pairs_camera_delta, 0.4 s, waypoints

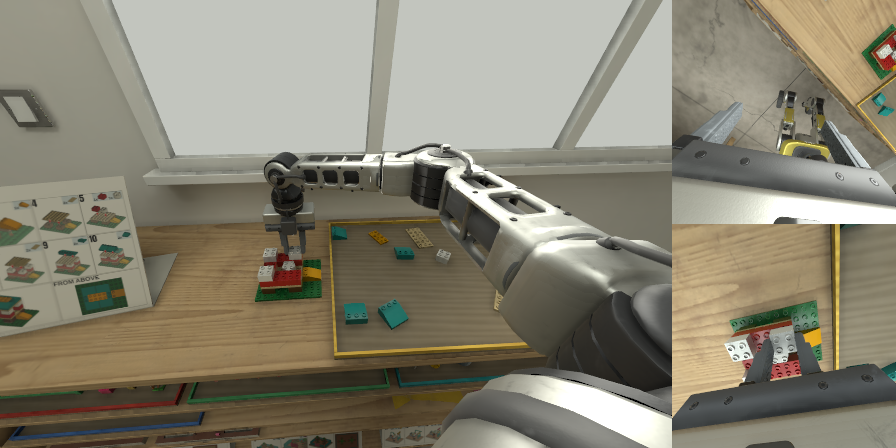R -105 62 573, 0 81 58, 100 -5 6, 31. L -347 28 70, 0 82 57, 84 -31 45, 110. Base. Head -33 35. Camera 460, 0 -82 -57

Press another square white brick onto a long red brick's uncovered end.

R: position x=+3 y=+1 z=+2 rotation rx=-0.7 ry=-0.8 rz=-0.2 grip=-30 | L: position x=+0 y=+0 z=+0 | base forward=+0 left=+0 turn_left=+0.0
